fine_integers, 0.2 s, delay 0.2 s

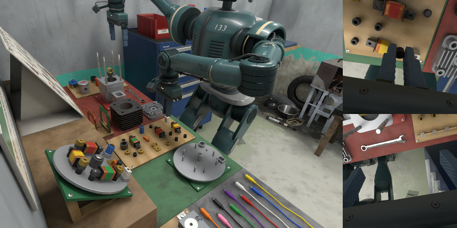R 356 -323 259, 0 0 -100, 0 -100 0, 110. L 366 68 81, 0 0 -100, -6 -100 0, 12. Base. Camera 805 614 525, -54 -64 -54, -78 62 5
35647,-32253,25912,-31406,12,-3,11000,36596,6775,8112,31403,-906,2,1194,0,0,0

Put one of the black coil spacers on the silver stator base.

35642,-32203,25942,-31416,12,-6,11000,36664,16186,9135,31354,883,39,48,-18,19,2
